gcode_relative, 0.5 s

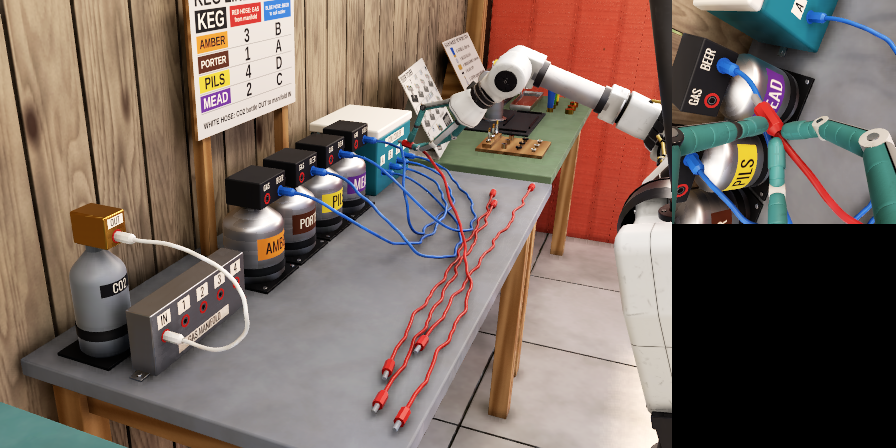R 695 -522 194, 74 -8 -67, -67 7 -74, 12, tips 0 -23 200, 7 0 197, -7 -3 195. Base. Camera 35 956 643, 48 -80 -37, -86 -52 0

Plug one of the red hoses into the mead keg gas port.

G91 G1 X48.1 Y13.5 Z-14.5 A0.0 B-0.9 C8.5 S16.4
